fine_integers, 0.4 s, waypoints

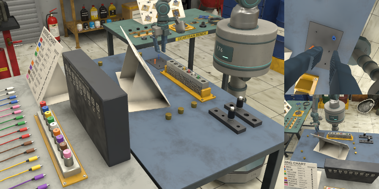R 461 -187 73, -1 1 -100, -100 0 1, 22. Base. Camera 1344 1219 726, -40 -77 -50, -88 48 -2
46113,-18679,7308,-22227,22161,239,2220,0,0,0

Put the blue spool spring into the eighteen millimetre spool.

45755,-21740,5806,-22274,22224,135,2220,-4,119,-3
